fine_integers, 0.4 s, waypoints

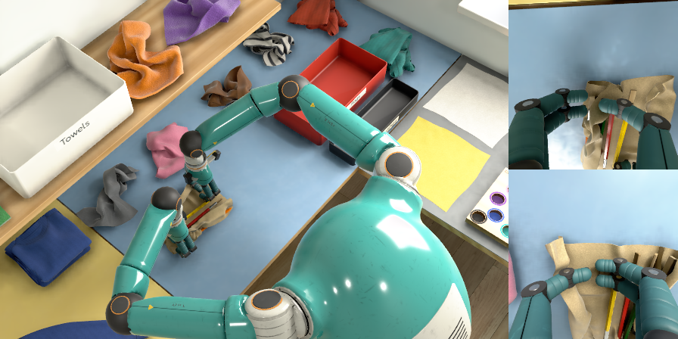R 573 -26 4, 0 0 -100, -100 1 0, 4, tips 0 -11 130, 12 11 131, -12 10 131. L 501 146 16, 1 0 -100, 99 -10 1, 14, tips 0 16 129, 12 -15 130, -12 -15 130. Base. Camera -264 627 1614, 39 -41 -82, -76 -65 -4
57331,-2581,434,-22104,22324,87,446,0,-1110,12964,1152,1064,13085,-1151,1029,13073,50061,14602,1585,23250,20989,85,1367,0,1602,12909,1151,-1481,13031,-1152,-1469,13010,0,0,0

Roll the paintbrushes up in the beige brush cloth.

57312,-2578,417,-22018,22381,117,397,0,-1125,12969,1152,1072,13080,-1151,1122,13098,50070,14581,951,23339,20889,87,1342,0,1632,12962,1151,-1431,13069,-1152,-1429,13061,-30,-40,-1
